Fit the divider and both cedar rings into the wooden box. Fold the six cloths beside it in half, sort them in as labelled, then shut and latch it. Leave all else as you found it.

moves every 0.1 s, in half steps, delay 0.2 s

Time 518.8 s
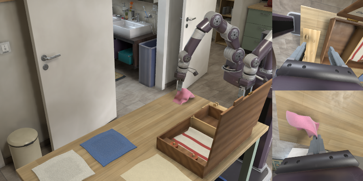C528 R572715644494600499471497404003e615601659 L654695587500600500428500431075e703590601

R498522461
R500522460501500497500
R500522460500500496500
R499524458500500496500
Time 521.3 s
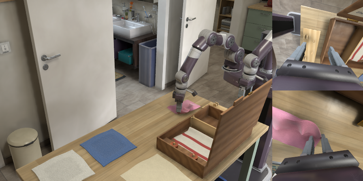C528 R568733614500600500471500404029e606621638 L654695587500600500428500431075e703590601

R503490501500500500507
R502478504
R503470505498500501507
R504468507
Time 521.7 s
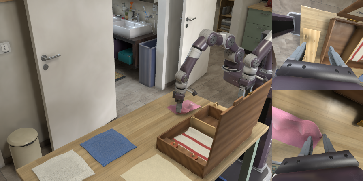C528 R568731614500600500471500404036e606620639 L654695587500600500428500431075e703590601

R504464507500496500504
R503458510503490501500
R502452513503484501505
R504452512500482500500
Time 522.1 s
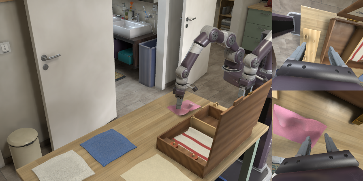C528 R568723615499600500474500403047e609614641 L654695587500600500428500431075e703590601

R504450512500482500505
R504450512500484500500
R502462508500488500500
R503482505
